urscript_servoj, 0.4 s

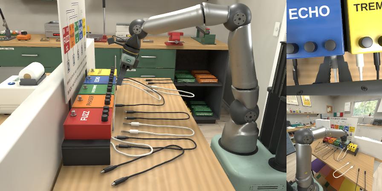R joints -4 8 -14 97 7 56 -13, 556 -69 90, 34 0 -94, 0 -100 0, 12. Torso joints 335. Camera 536 941 409, -7 -93 -35, -100 7 3
servoj([-0.0611, 0.1384, -0.2450, 1.6962, 0.1162, 0.9740, -0.2268])
rq_move(226)
set_torso([0.335])

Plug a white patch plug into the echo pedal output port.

servoj([-0.0616, 0.1340, -0.2447, 1.6975, 0.1149, 0.9749, -0.2260])
rq_move(192)
